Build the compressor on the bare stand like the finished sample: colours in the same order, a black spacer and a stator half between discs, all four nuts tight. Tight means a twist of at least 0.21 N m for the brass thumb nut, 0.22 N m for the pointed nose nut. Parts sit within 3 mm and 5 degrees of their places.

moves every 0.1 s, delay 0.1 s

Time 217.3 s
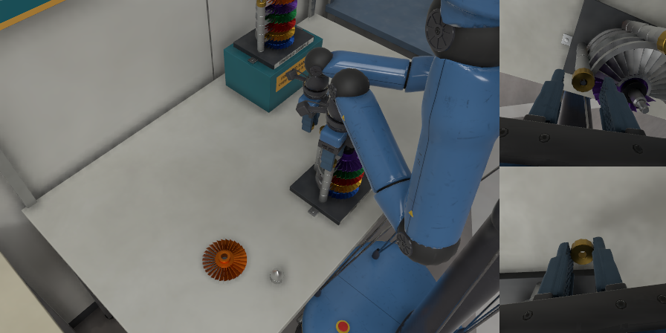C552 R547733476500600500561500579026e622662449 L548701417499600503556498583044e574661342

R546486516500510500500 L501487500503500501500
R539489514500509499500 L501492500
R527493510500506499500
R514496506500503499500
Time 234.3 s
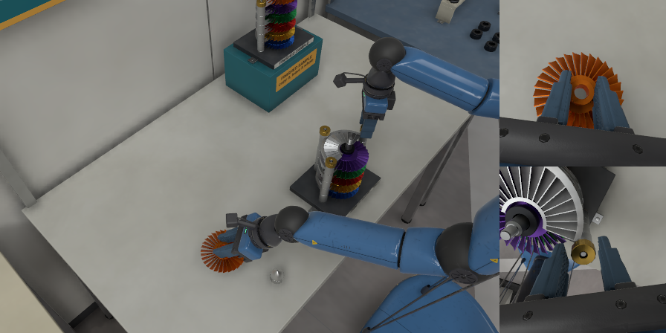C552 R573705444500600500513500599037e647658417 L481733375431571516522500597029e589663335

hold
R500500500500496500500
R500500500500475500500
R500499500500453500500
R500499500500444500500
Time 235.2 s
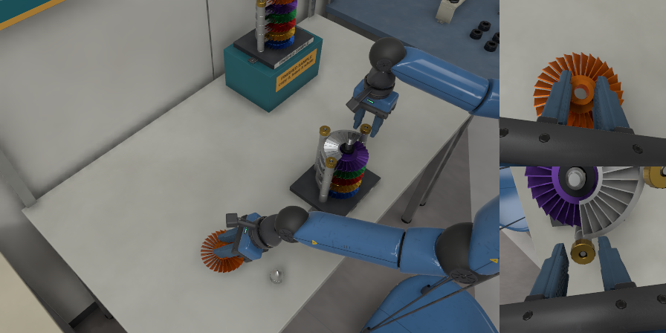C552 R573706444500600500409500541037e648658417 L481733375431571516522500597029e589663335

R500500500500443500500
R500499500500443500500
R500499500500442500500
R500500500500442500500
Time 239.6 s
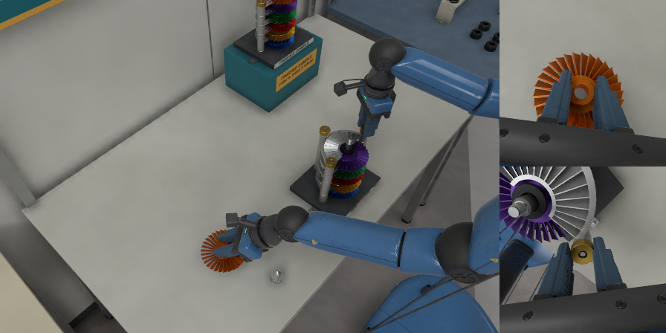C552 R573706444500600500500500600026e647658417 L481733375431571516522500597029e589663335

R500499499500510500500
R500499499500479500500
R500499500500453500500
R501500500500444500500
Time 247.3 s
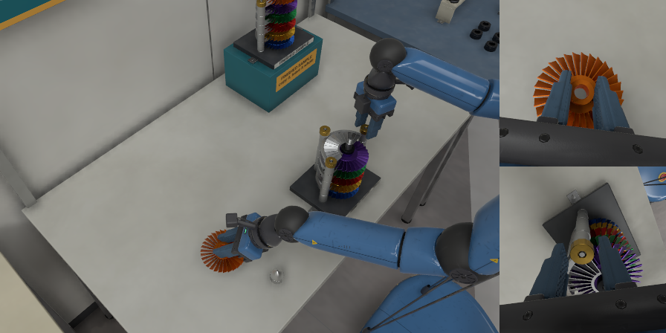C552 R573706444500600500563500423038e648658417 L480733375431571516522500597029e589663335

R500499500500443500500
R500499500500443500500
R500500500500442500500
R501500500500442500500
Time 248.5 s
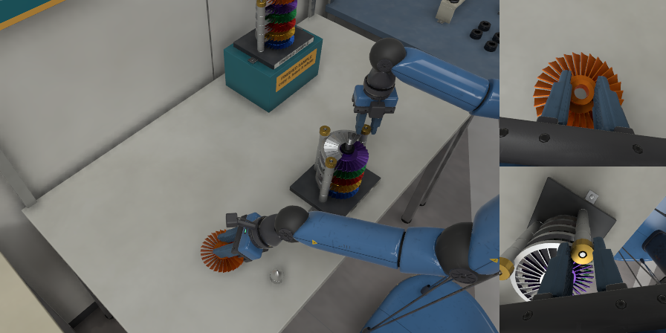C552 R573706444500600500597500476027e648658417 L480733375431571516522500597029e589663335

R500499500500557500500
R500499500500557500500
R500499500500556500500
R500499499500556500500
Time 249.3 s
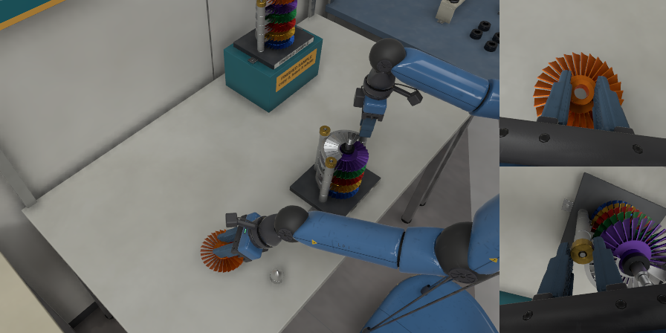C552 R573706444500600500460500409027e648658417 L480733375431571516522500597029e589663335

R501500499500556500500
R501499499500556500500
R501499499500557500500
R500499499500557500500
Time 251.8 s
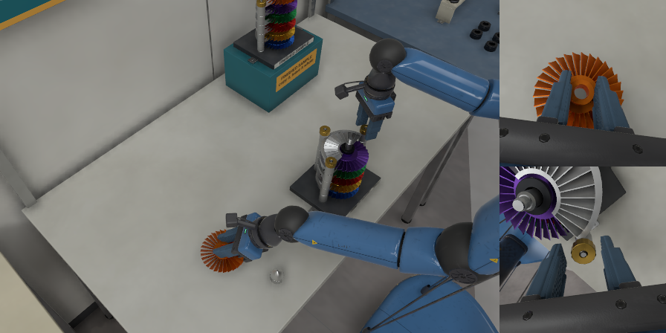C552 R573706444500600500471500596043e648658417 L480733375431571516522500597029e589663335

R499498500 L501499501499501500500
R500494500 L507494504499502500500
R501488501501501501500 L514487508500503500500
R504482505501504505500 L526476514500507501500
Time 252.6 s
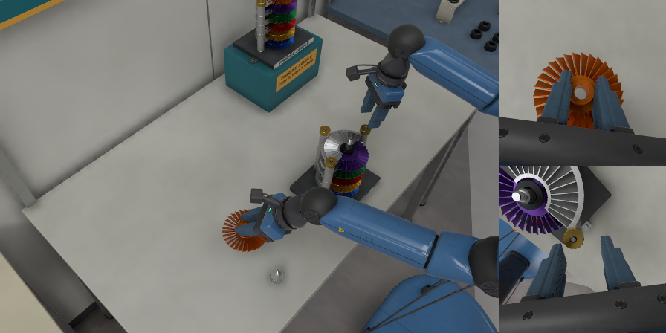C552 R576698449480598504486493599043e662662414 L499716385435571527538501592029e607664326

R513511522499516528500 L547458526500512500500
R511514519498514528500 L546459526500513500500
R509515516497513526500 L546460526500513500500
R507512512498510520500 L548463527500513499500
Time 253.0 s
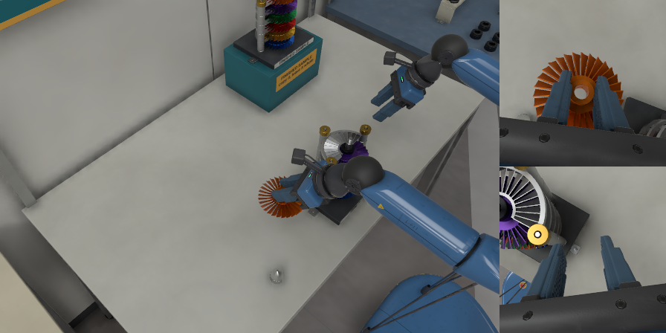C552 R582703458443581510512496599043e681664404 L521698397440570538555501583029e614664319

R505508508499506513500 L549468528501513499500
R503504504499503506500 L551481529501512500500
L554494530500512500500
L554504530500512500500
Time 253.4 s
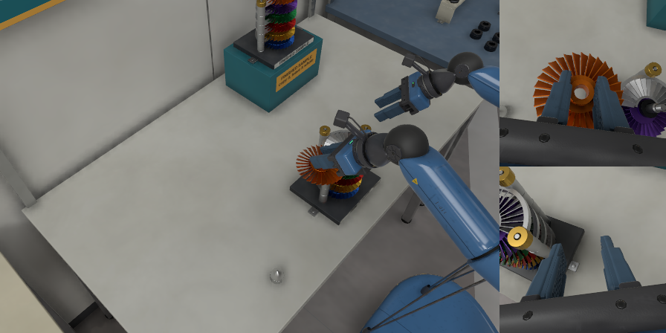C552 R584706461431571514520501598043e685664401 L543687409449570549569501572029e613663313

L551509527500511499500
L539509520500509499500
R500500500 L525506513501506499500
L512503507
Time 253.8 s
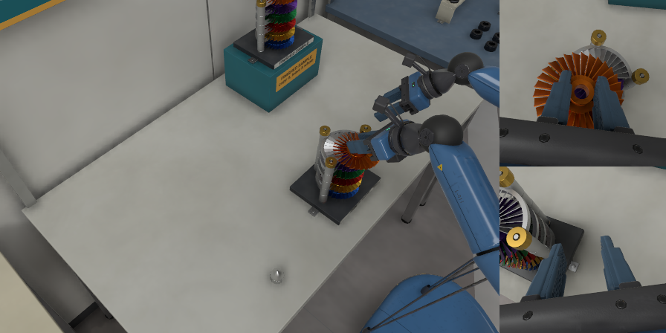C552 R584706461431571514520500598043e685664401 L563690419456571556579501561029e610663311

hold
hold
hold
L497499506
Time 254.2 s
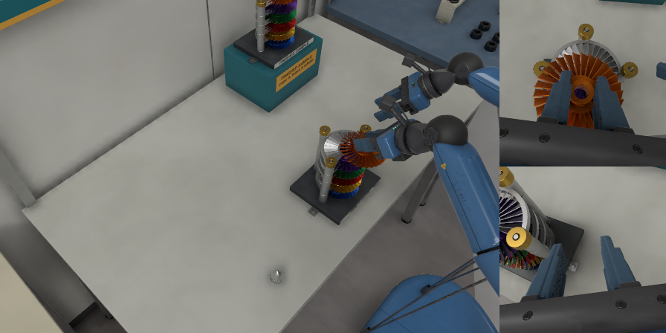C552 R584706461431571514520500598043e685664401 L564690421458571557580500560029e610663311

R500500500500500501500 L494500513
R500500500 L491500521
L489500526
L491502521
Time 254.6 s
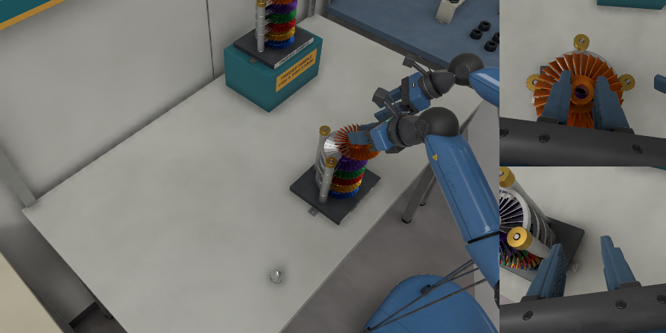C552 R584706461431571514520501598043e685664401 L560690429457571557580500560029e607664321

L495505512
L498510505
L500513500
L501515499
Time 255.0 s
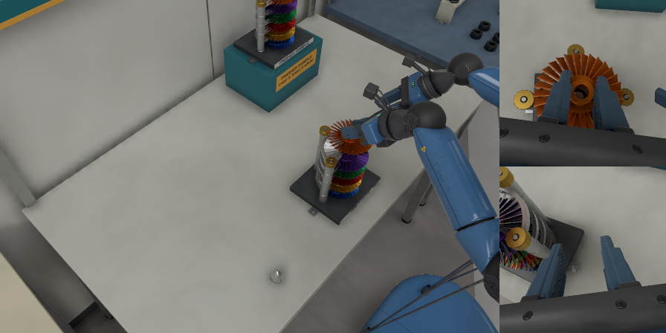C552 R584706461431571514520501598043e685664401 L559695433457571557580500560029e606664323

L500516499
L500513500
L500509500
hold
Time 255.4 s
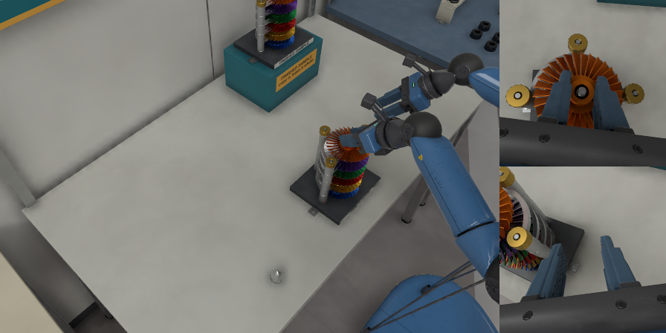C552 R584706461431571514520501598043e685664401 L559701433458571557580500560029e607664323

hold
hold
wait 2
L501499500
hold
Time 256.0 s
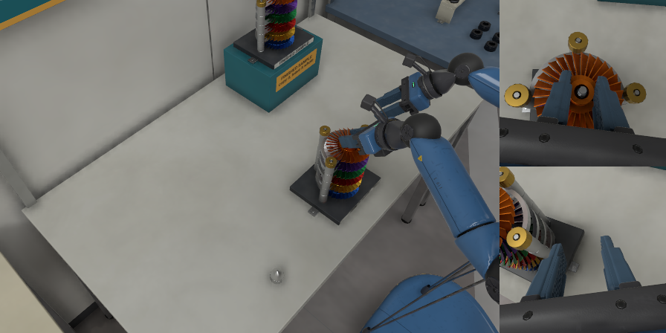C552 R584706461431571514520501598043e685664401 L559701433458571557580500560029e607664323

hold
L500501500
L500502500
L500502500
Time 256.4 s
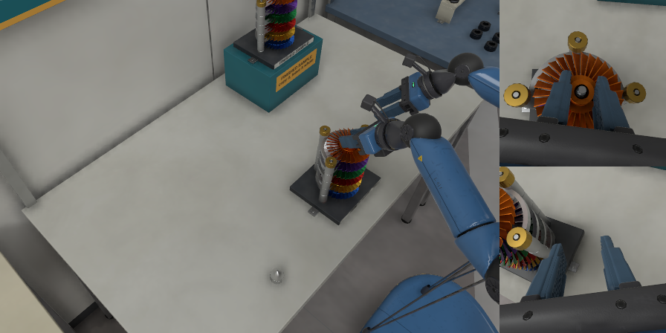C552 R584706461431571514520501598043e685664401 L559701432458571557580500560029e607664323

L500502500500500500514
L500501500500500500513
hold
hold
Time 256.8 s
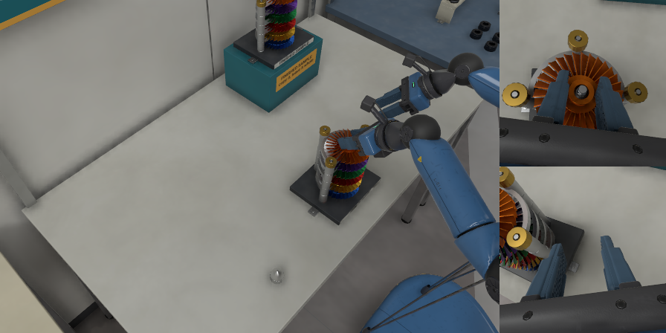C552 R584706461431571514520501598043e685664401 L559702433458571557580500560042e607664323

L501499499
L503495496
L506490491500500500511
L510484485501498498500
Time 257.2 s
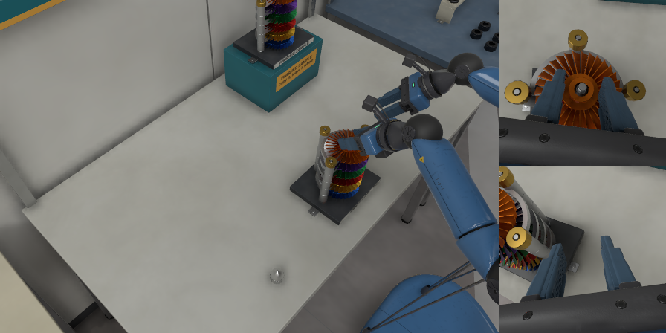C552 R584706461431571514520501598043e685664401 L560700431458571557580500560042e607664320

L511479480503494495500
L506485478506485488500
L499495479510476480500
L492504481513469474500
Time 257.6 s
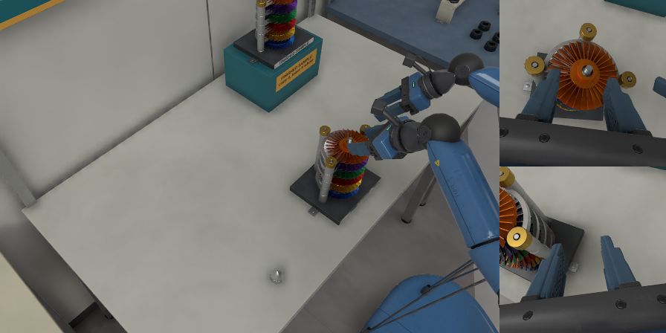C552 R584706461431571514520501598043e685664401 L563693421458573554563480575053e609663314

L488510482515463470500
L486511483515460469500
L485512483515459470500
L486512483514457471500
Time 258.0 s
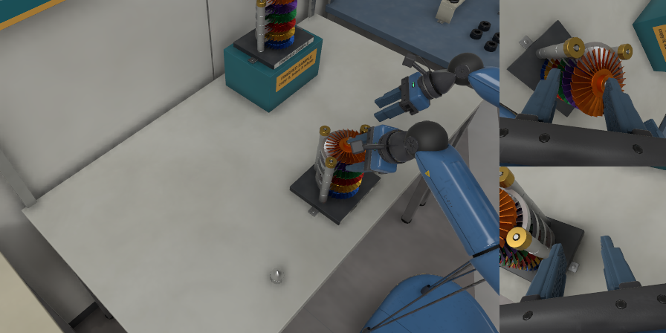C552 R584706461431571514520501598043e685664401 L557698413463579549494446584053e612663313

L486512482513457471500
L486512482513456472500
L486512483512455473500
L485512484512454474500
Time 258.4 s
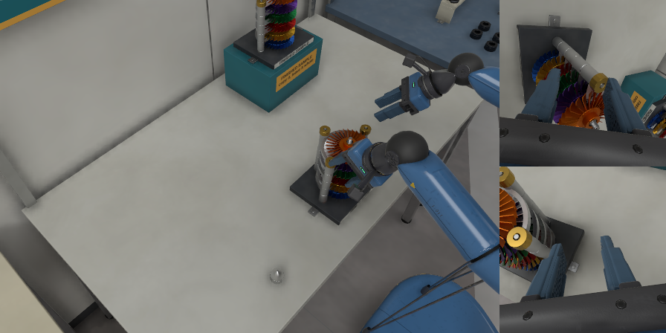C552 R584706461431571514520501598043e685664401 L551704405469585542424451543053e614663315

L485512483511454475500
L486512482510454476500
L486511482509453477500
L486511483509452478500
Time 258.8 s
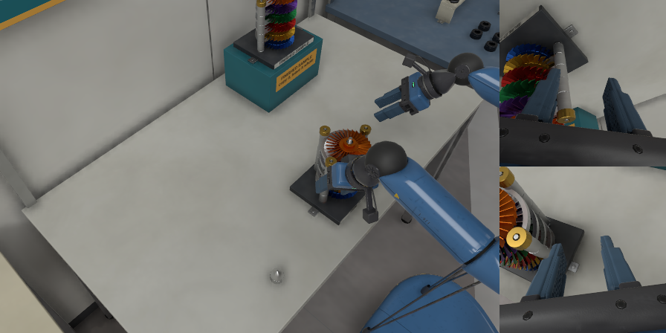C552 R584706461431571514520501598043e685664401 L544709398474590536406484471053e614664318

L486511483508451479500
L486512483507451480500
L486512483507451481500
L486511482506450481500
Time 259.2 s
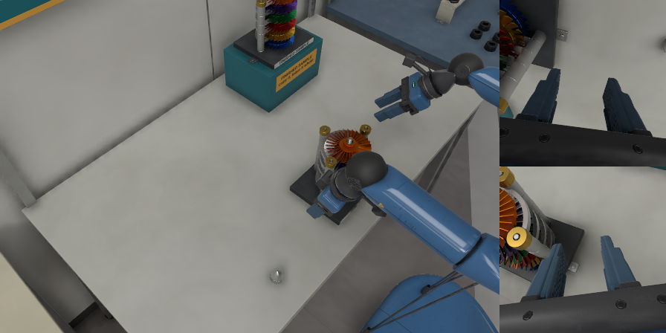C552 R584706461431571514520501598043e685664401 L538715390479593529452516414053e612664322

L486511482505449482500
L486511483505449484500
L485511483504449485500
L486512482503449485500
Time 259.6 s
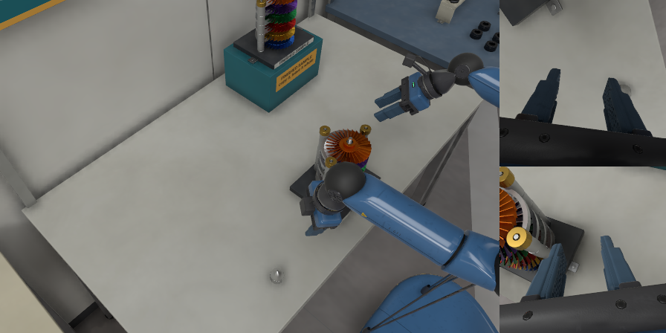C552 R584706461431571514520501598043e685664401 L531720382484596521532525409053e607664326

L486511483502448487500
L486511483501447488500
L486511482501448489500
L486511482500448490500
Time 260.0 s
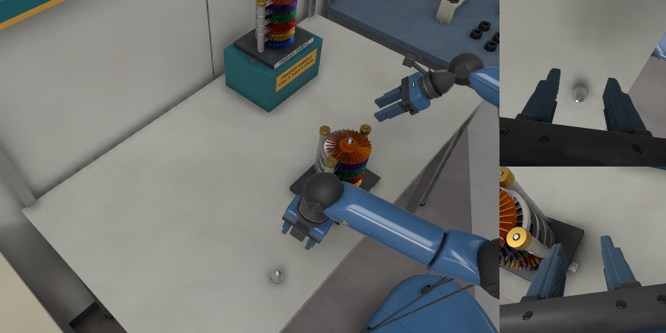C552 R584706461431571514520501598043e685664401 L525725374490599513592515463053e602664329

L486511482499447490500
L486511483499446492500
L486511483498447493500
L487510484497451494500
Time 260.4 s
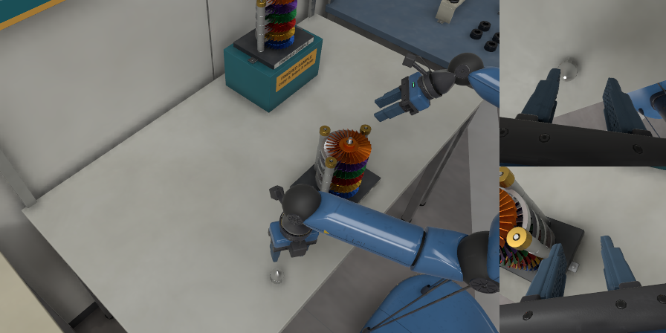C552 R584706461431571514520501598043e685664401 L519730366496600506590501543053e594664332

L488508485496456496500
L492506489497467497500
L495504493498479498500
L497501497499489500500
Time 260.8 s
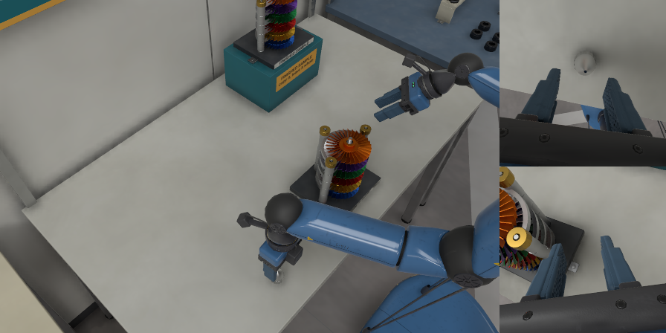C552 R584706461431571514520501598043e685664401 L515734361500600500557500582053e589663334

hold
hold
hold
L501505502
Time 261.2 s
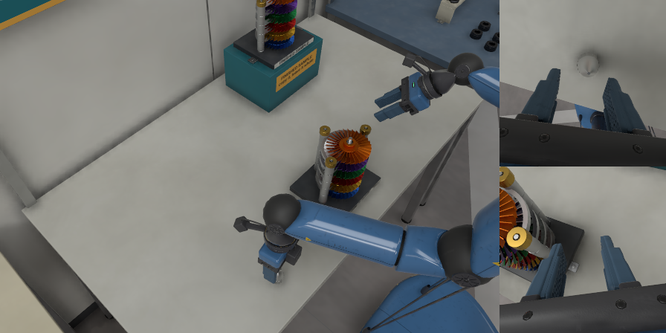C552 R584706461431571514520501598043e685664401 L514733361500600500554500584053e589663334

L502511503
L502519503
L502525503
L501526502
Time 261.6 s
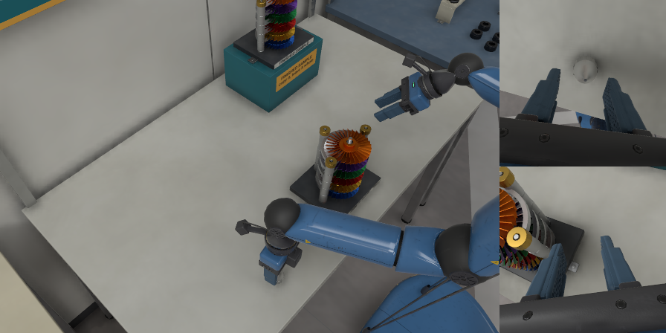C552 R584706461431571514520501598043e685664401 L515742363500600500555500584053e587662334

L500523501500500500500
L500516500
L500508500500500500460
L500503500500500500460
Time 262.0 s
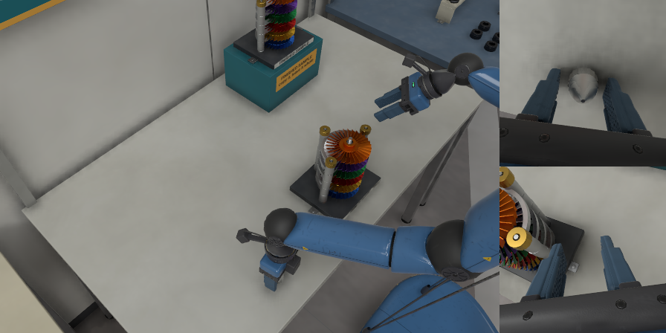C552 R584706461431571514520501598043e685664401 L515749363500600499555500584053e584662336

L500501500500500500460
hold
L500500500
L500500500500500500460
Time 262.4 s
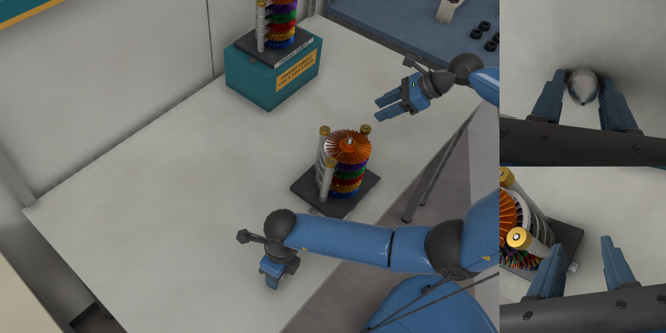C552 R584706461431571514520501598043e685664401 L515750363500600499555500584034e584661336

hold
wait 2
L500483500
L500466500501500500500
L500461499
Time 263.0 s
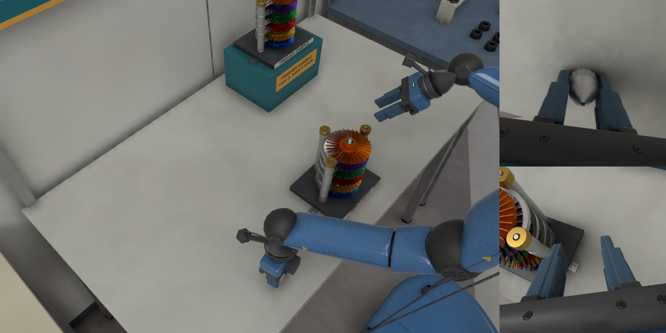C552 R584706461431571514520501598043e685664401 L515744363500600500555500584033e587662334

L501464499500500500500
L500477500
hold
hold
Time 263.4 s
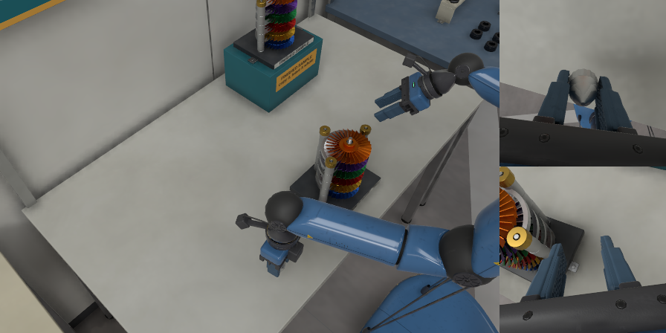C552 R584706461431571514520501598043e685664401 L515732363500600500555500584033e589663334

L500500500
L500498501
L501493507500502500500
L502485514500505500500
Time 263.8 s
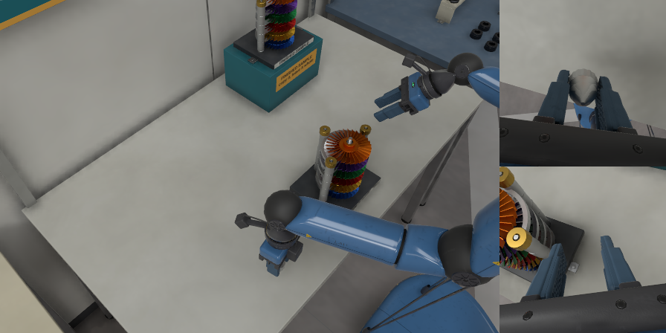C552 R584706461431571514520501598043e685664401 L515732363500600500555500584033e589663334

L506474525500509500500
L509466537500512500500
L513464545500514500500
L518465550501516500500
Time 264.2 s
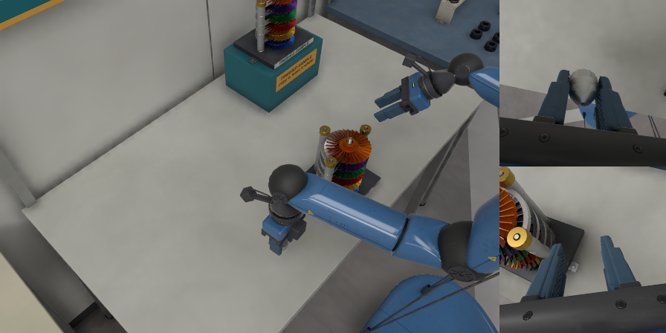C552 R584706461431571514520501598043e685664401 L518720376499600500567501574033e588662338

L523468552501517500500
L527471552501516500500
L531472551501516500500
L536473549501516500500
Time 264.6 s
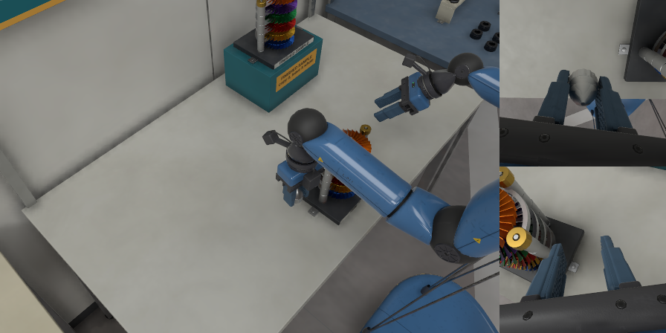C552 R584706461431571514520501598043e685664401 L529706399498600501583501555033e587661346

L540476546501516500500
L544480542501516500500
L547487535500515499500
L547494527499514498500
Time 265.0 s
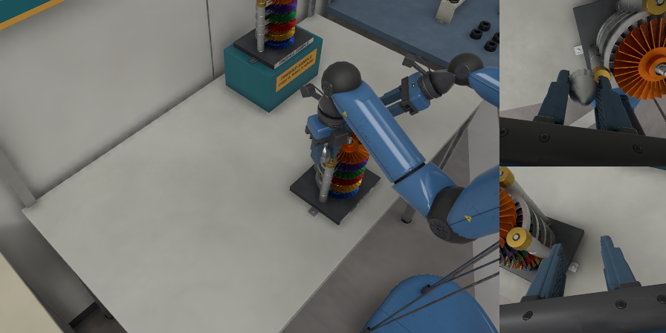C552 R584706461431571514520501598043e685664401 L547696419498600502594501533033e590659353

L537499518499510498500
L524501510499506499500
L511501504499503499500
L503500501
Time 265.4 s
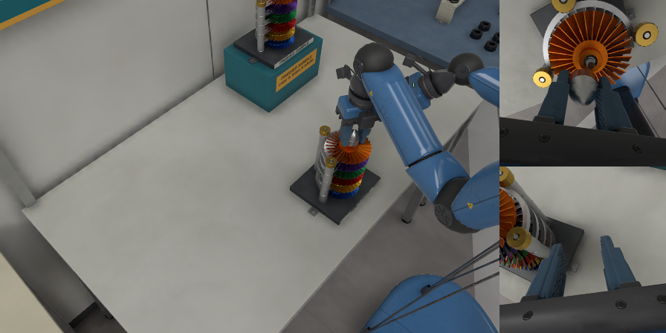C552 R584706461431571514520501598043e685664401 L561695426500600500598500520033e593659356

L500500500
hold
L500500501
L499499505
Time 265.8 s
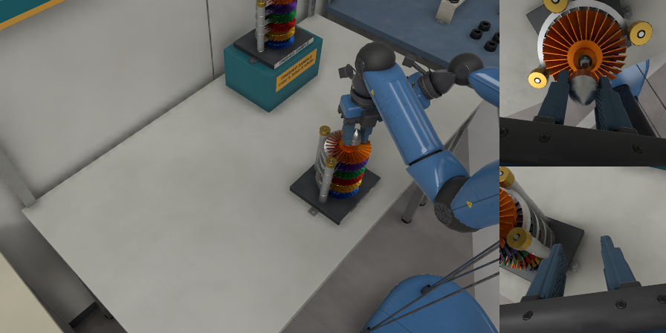C552 R584706461431571514520501598043e685664401 L561696426501600500598500519033e592659356

L498500509
L498502509
L498503507
L498506504
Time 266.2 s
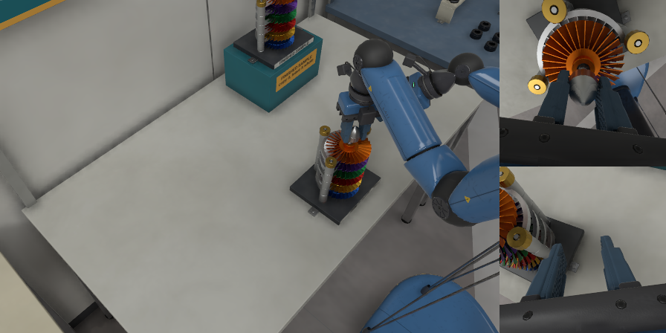C552 R584706461431571514520501598043e685664401 L561696430500600500598500519033e591658359

L500509501
L500508499
L500506500501500501500
L500502500
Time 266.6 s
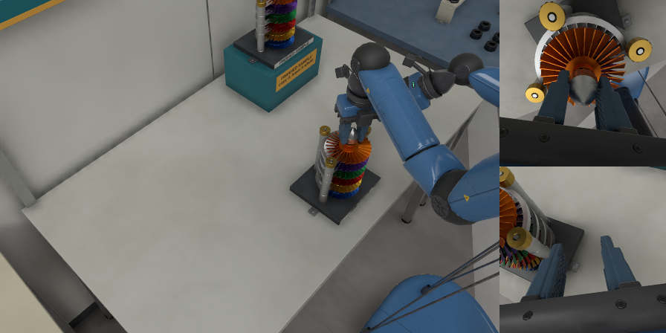C552 R584706461431571514520501598043e685664401 L561700430500600500598500519033e592658358

hold
hold
L500502500500525500500
L500502500500550500500
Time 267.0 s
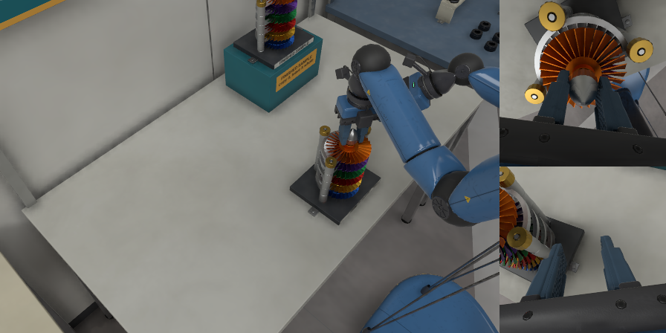C552 R584706461431571514520501598043e685664401 L560700430500600501600500504033e592658358

L500502500500557500500
L500502500500558500500
L500502500500559500500
L500502500500559500500
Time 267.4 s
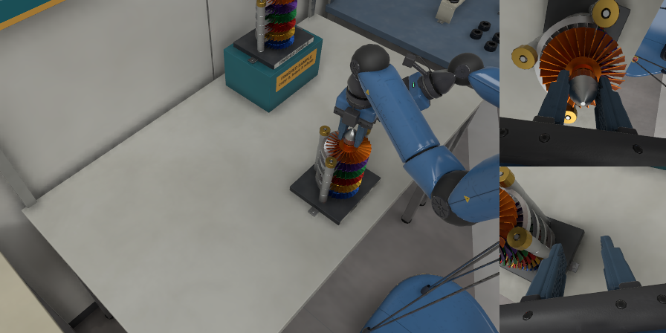C552 R584706461431571514520501598043e685664401 L560700430500600500566500425033e591658359

L501502500500559500500
L501502500500558500500
L501502500500558500500
L501502500500559500500
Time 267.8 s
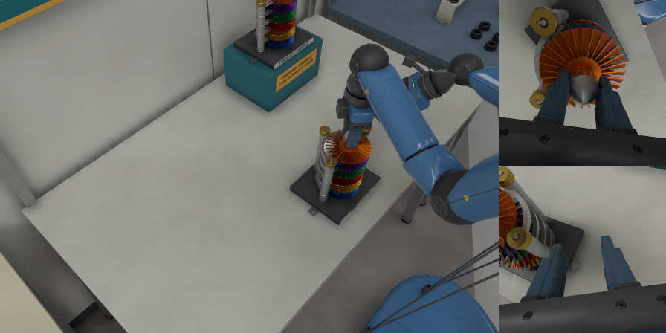C552 R584706461431571514520501598043e685664401 L560700431500600500483500401033e591658359

L501502500500559500500
L501502499500559500500
L501502499500558500500
L501502499500558500500
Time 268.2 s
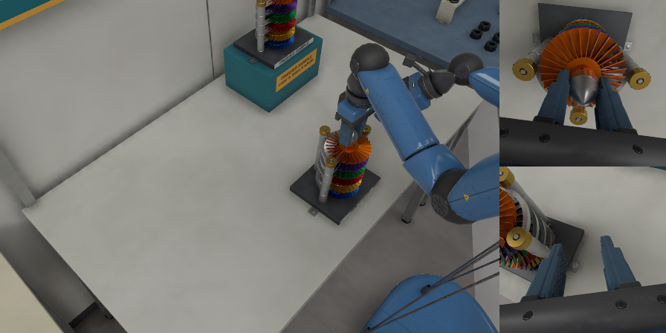C552 R584706461431571514520501598043e685664401 L560700431500600500412500452033e591657359

L501502499500559500500
L501502498500559500500
L501502498500558500500
L501502498500558500500
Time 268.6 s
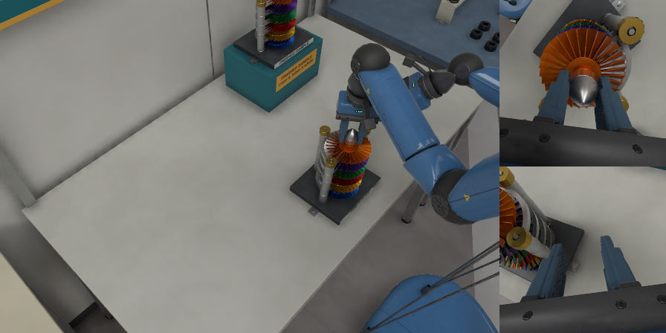C552 R584706461431571514520501598043e685664401 L561700431500600500408500538033e592658359

L500502498500559500500
L500502498500559500500
L500502498500558500500
L500502498500558500500
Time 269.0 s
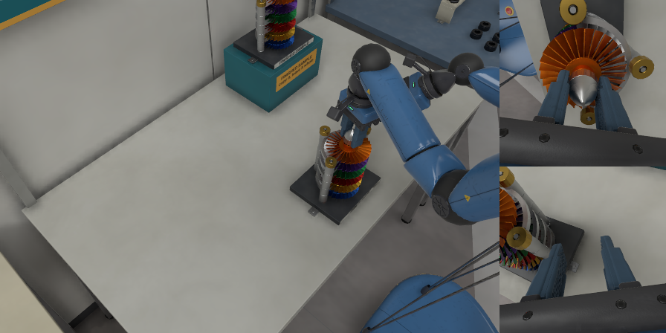C552 R584706461431571514520501598043e685664401 L561700431500600500472500596033e592658359

L499502499500558500500
L499502499500558500500
L499502499500559500500
L499502499500555500514
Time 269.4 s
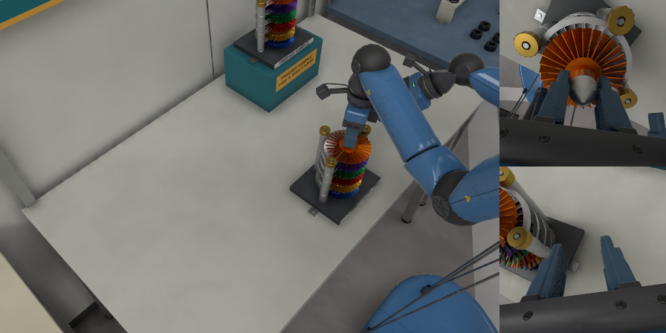C552 R584706461431571514520501598043e685664401 L561700430500600500558500582033e592658359

L499502500500535500511
L499502500500510500500
L499501500500481500500
L500501500500457500500
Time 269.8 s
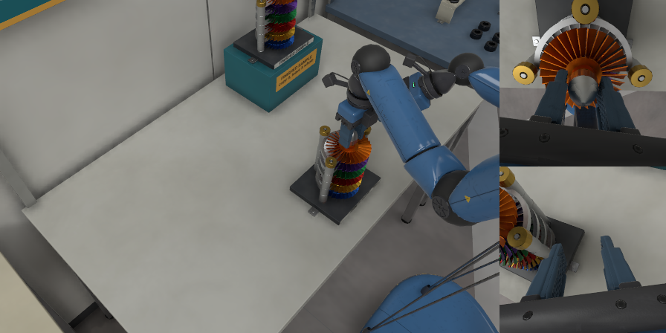C552 R584706461431571514520501598043e685664401 L561700430500600500571500571044e592658358

L500499500500447500500
L500499500500445500500
L500498500500445500500
L500498500500445500500
